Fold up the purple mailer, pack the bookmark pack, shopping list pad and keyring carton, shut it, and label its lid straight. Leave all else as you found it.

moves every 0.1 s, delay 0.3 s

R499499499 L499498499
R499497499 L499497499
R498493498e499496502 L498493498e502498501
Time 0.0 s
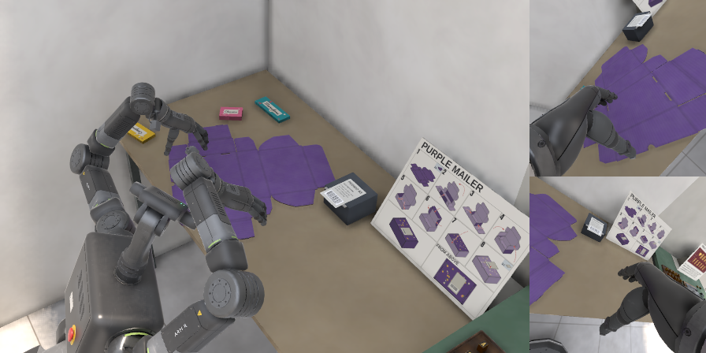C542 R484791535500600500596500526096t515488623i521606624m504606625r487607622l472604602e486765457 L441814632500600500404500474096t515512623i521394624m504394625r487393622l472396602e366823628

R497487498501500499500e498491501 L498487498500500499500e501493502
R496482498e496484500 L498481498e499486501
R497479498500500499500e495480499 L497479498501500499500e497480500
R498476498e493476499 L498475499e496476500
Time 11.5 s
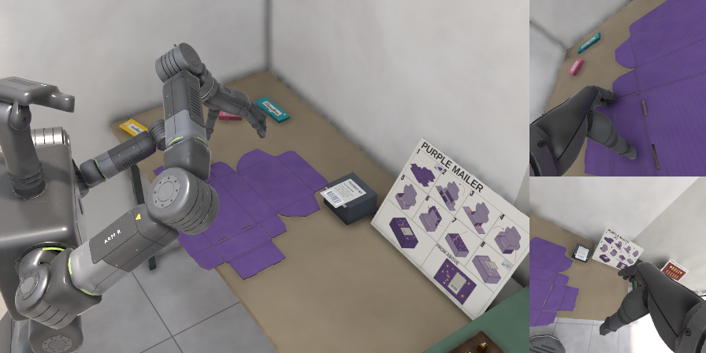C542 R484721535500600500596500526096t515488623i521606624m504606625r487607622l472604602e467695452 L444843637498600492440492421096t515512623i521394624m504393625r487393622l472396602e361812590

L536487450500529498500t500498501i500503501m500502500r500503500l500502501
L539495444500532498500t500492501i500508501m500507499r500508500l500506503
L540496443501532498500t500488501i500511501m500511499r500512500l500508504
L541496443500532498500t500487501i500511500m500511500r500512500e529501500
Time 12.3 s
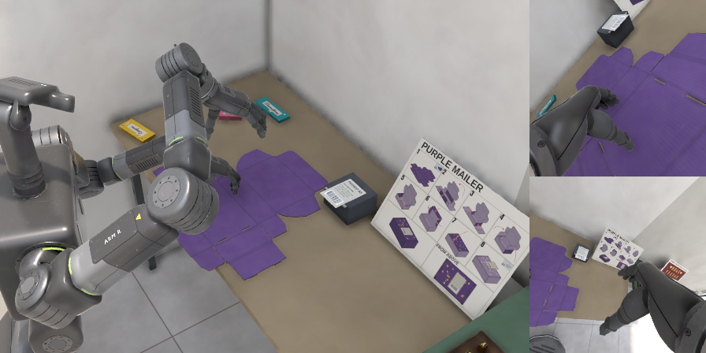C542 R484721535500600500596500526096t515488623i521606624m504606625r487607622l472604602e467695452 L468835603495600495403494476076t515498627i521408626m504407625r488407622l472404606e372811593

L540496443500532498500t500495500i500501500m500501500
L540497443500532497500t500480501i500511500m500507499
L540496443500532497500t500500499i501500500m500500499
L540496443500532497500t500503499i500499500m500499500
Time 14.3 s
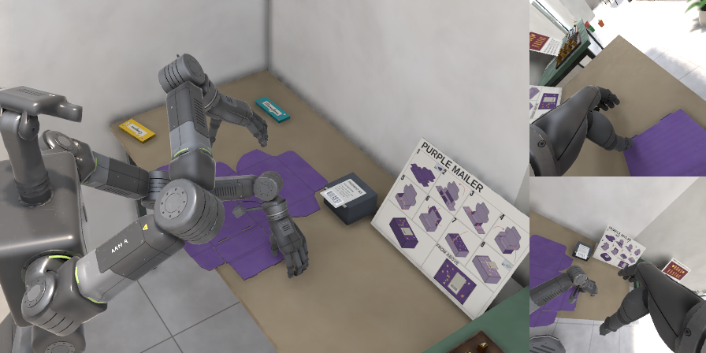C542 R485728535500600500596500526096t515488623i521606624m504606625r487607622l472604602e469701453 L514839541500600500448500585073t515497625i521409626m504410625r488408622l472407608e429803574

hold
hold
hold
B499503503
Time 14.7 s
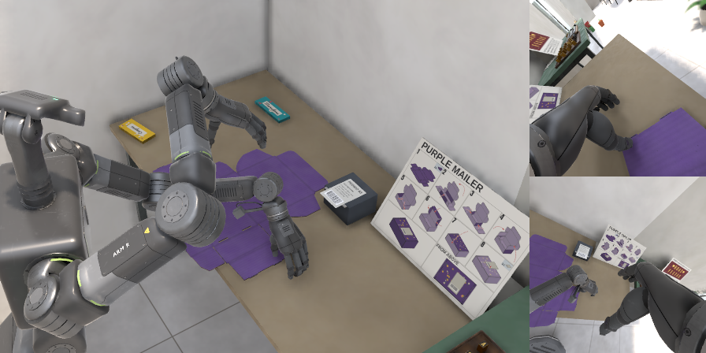C542 R484729535500600500596500526096t515488623i521606624m504606625r487607622l472604602e469703453 L514840541501600500448500585073t515497625i521409626m504410625r488408622l472407608e429805575

B494511511
B488523524
B481536537
B476545546
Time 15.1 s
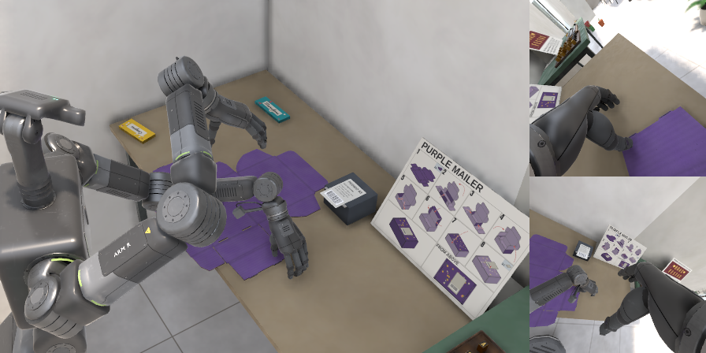C542 R484729536500600500596500527096t515488623i521606624m504606625r487607622l472604602e469703454 L514840542500600500447500585073t515497625i521409626m504410625r488408622l472407608e429805576

B472551552
B471552554
B472550552
B476544546
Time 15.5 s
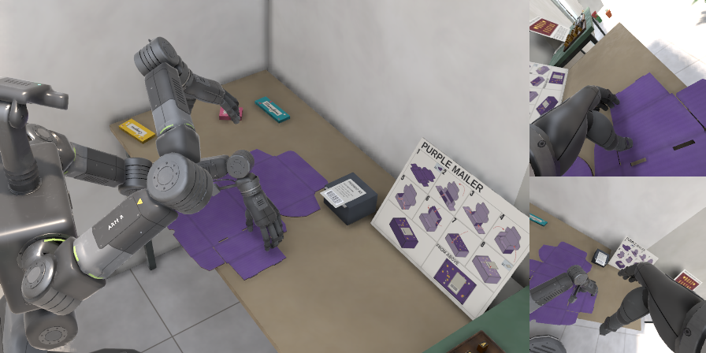C542 R464729561500600500592500538096t515488623i521606624m504606625r487607622l472604602e461703474 L493840571501600500438500578073t515497625i521409626m504410625r488408622l472407608e409806591

B481535537
B487525526
B494512512
hold
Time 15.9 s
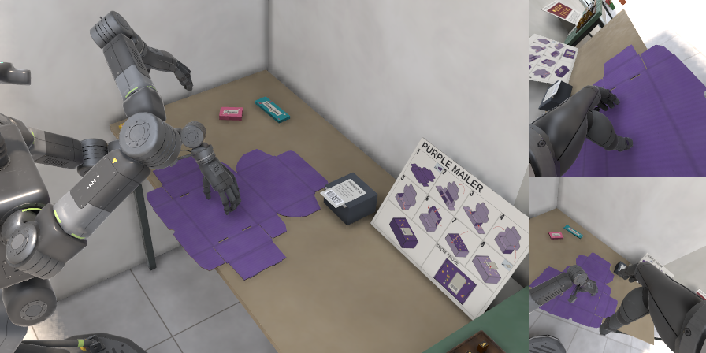C542 R435729589501600499586500551096t515488623i521606624m504606625r487607622l472604602e446703503 L463840603501600500427501568073t515497625i521409626m504410625r488408622l472407608e376805611

hold
hold
hold
hold
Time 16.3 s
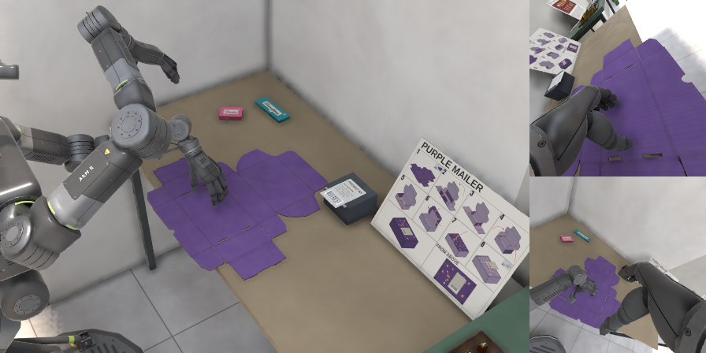C542 R430729594500600500584500554096t515488623i521606624m504606625r487607622l472604602e441704511 L456840609501600500425500566073t515497625i521409626m504410625r488408622l472407608e365805615

L497498500
hold
hold
hold
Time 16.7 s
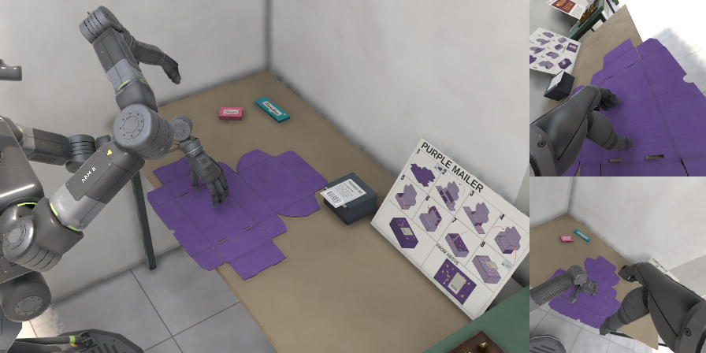C542 R429729594500600500584500554096t515488623i521606624m504606625r487607622l472604602e440703511 L456840609501600500425500566073t515497625i521409626m504410625r488408622l472407608e365805616

hold
hold
R498500499500500501500
R495502501501499503500
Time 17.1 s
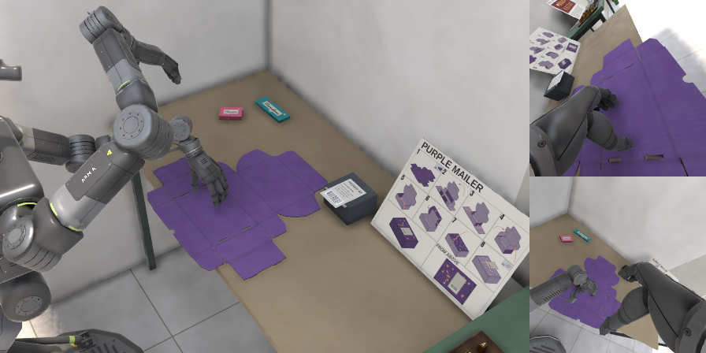C542 R430729594500600500584500554096t515488623i521606624m504606625r487607622l472604602e440703511 L456840609500600500425500566073t515497625i521409626m504410625r488408622l472407608e365805616

R490506503502497507500
R484510505503496512500
R478513506505495517500e510513499
R471514506506494523500e513517498
R464513505507493528500e515521498
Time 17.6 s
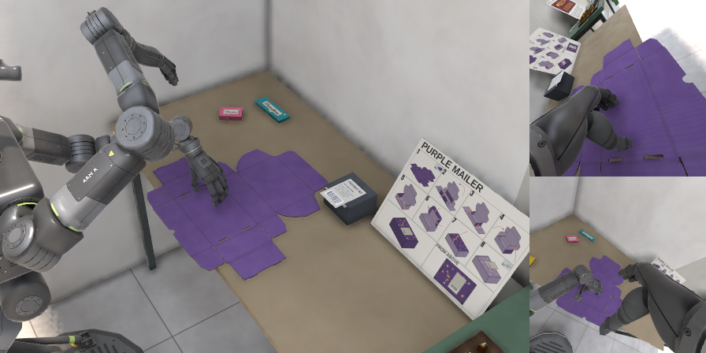C542 R427731595493600501582505556096t515488623i521606624m504606625r487607622l472604602e441705512 L456840609501600500425500566073t515497625i521409626m504410625r488408622l472407608e365805616

R459509504507493533500e517527498
R454503502507494538500e518532498
R452494499507495543500e518536498
R453483495507497548500e519540494
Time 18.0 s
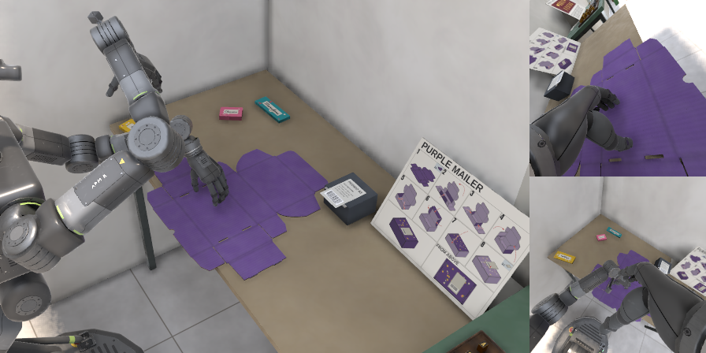C542 R413736598460592507572526564096t515488623i521606624m504606625r487607622l472604602e446711512 L456840609501600500425500566073t515497625i521409626m504410625r488408622l472407608e365805616

R459471491505498553500e518545494
R467459488503499558500e516548493
R480451487501500560500e514548490
R495447489498502560500e510546491
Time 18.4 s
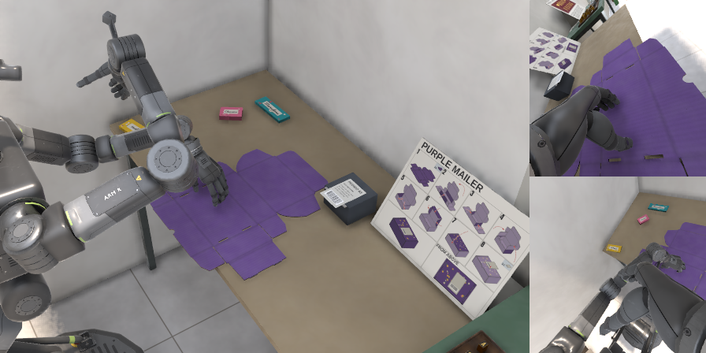C542 R392731598414551510542556572096t515488623i521606624m504606625r487607622l472604602e453725510 L456840609501600500425500566073t515497625i521409626m504410625r488408622l472407608e365806616

R511448491495503560500e507549492
R527450494493504562500e505548489
R544458497490504563500e502548488
R560470500486503563500e499549488
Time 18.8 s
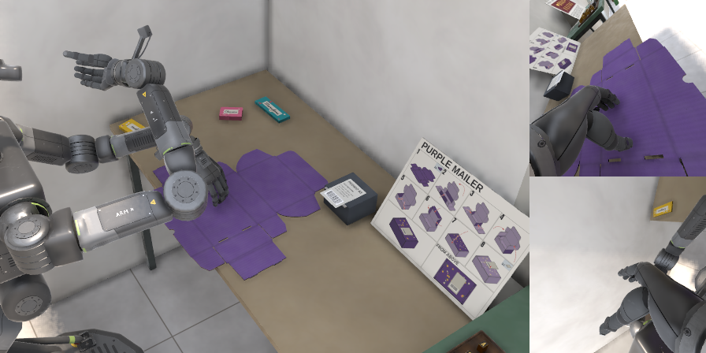C542 R385712594402482511495570572096t515488623i521606624m504606625r487607622l472604602e459743507 L456840609500600500425500566073t515497625i521409626m504410625r488408622l472407608e365806616

R573486502483503564500e496550487
R580505505480503564500e494549484
R582525507478502564500e492547482
R577545507477501562500e489545481
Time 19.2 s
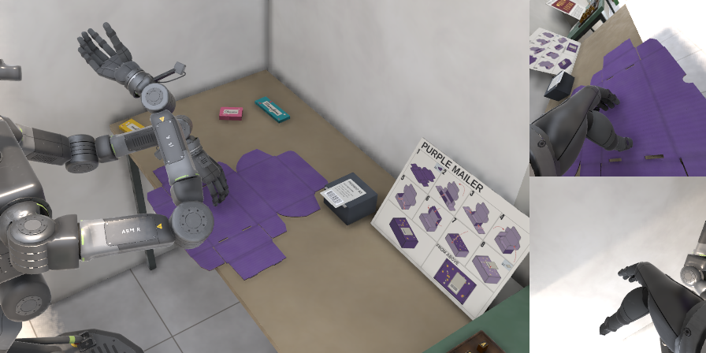C542 R403692594451416524443552564096t515488623i521606624m504606625r487607622l472604602e460762503 L456840609501600500425500566073t515497625i521409626m504410625r488408622l472407608e365805616

R569564507475500560500e487543480
R557579504474500558500e485541479
R542590500473499555500e483539479
R525594495473498552500e482535479
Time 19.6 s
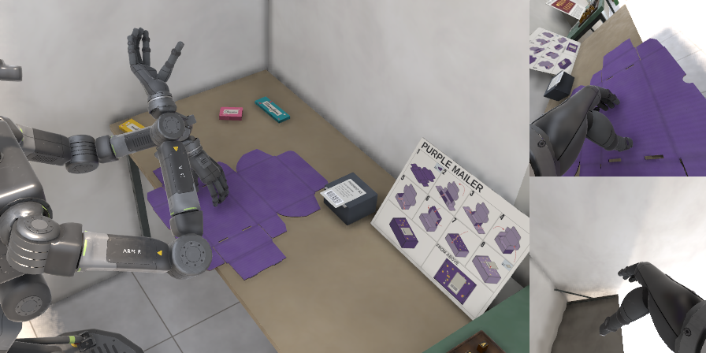C542 R443704598538426555418500557096t515488623i521606624m504606625r487607622l472604602e457780495 L456840609500600500425500566073t515497625i521409626m504410625r488408622l472407608e365806616

R509595489473497549500e482531478
R501598482472497549500e482527476
R500596475473500549500
R504589470476505548500
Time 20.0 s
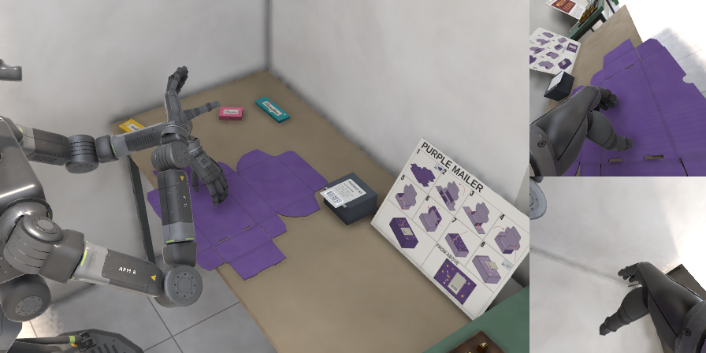C542 R460743599569495573431463563096t515488623i521606624m504606625r487607622l472604602e451795486 L456840609500600500425500566073t515497625i521409626m504410625r488408622l472407608e365805616

R506578467479510544500
R506565467482512538500e490508477
R503554469485512533500e493504479
R501546470486512529500e494503481
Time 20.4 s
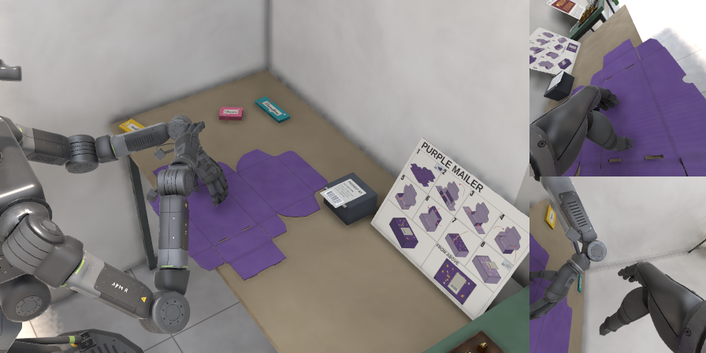C542 R460780589553556564458452577096t515488623i521606624m504606625r487607622l472604602e444805475 L456840609500600500425500566073t515497625i521409626m504410625r488408622l472407608e365805616

R499538473488511525500e494503484
R497530477490510520500e495502487
R497523481492508516500
R497516485494506512500
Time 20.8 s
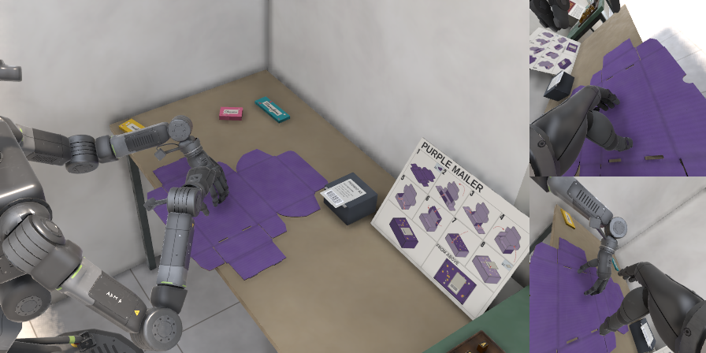C542 R460807574522590538498461592096t515488623i521606624m504606625r487607622l472604602e440808466 L456840609500600500425500566073t515497625i521409626m504410625r488408622l472407608e365805616

R498510490495504508500
R498505495
R499501499499501501500
R499499500
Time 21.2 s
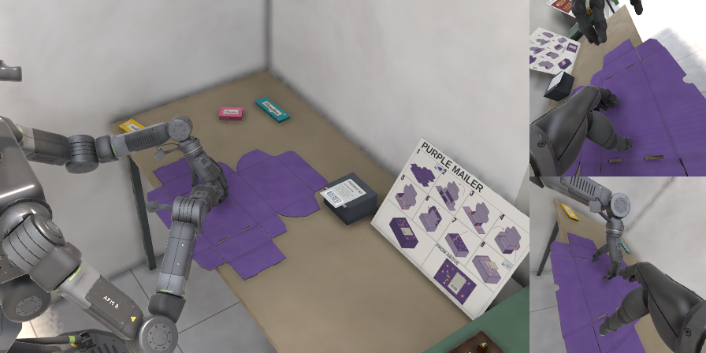C542 R459817566506596527515472595096t515488623i521606624m504606625r487607622l472604602e438809461 L456840609500600500425500566073t515497625i521409626m504410625r488408622l472407608e365805616

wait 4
R498498500
hold
hold
R499498500
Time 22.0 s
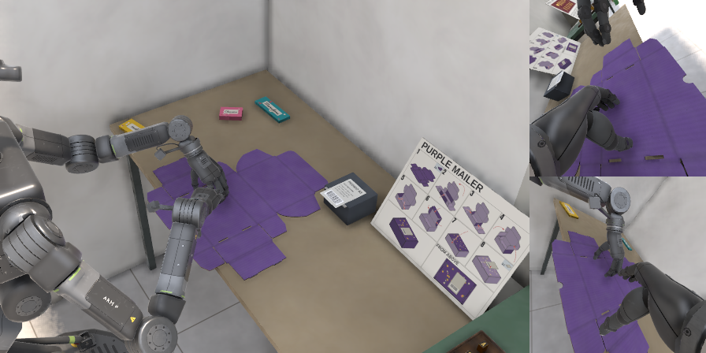C542 R459818566504597525517474595096t515488623i521606624m504606625r487607622l472604602e438809461 L456840609500600500425500566073t515497625i521409626m504410625r488408622l472407608e365805616

hold
hold
R480513492503500499500 L506494491500507500500
R460527485505500498500 L513492483500512500500
R449536479507500498500 L512499483500511500500
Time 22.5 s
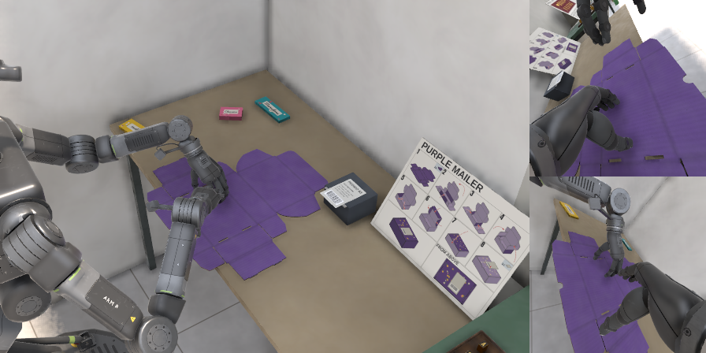C542 R459817566504597525517474595096t515488623i521606624m504606625r487607622l472604602e438809461 L456840609500600500425500566073t515497625i521409626m504410625r488408622l472407608e365805616

R448535479507500499500 L506511490500506500500
R449535480507500499500 L502518495500504500500
R451536483506500499500 L502518497
R459543488505504499500 L501512498
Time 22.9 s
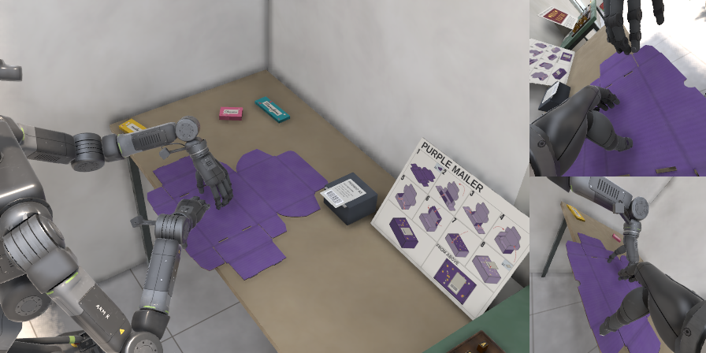C542 R446826561506595531517468593096t515488623i521606624m504606625r487607622l472604602e427814451 L460839604500600500433500574073t515497625i521409626m504410625r488408622l472407608e371802614

R467550494504509499500 L499505500500501500500
R480556502502515499500 Lm499498501
R490556507500517499500
R496538506500512500500 L499505500m500497501
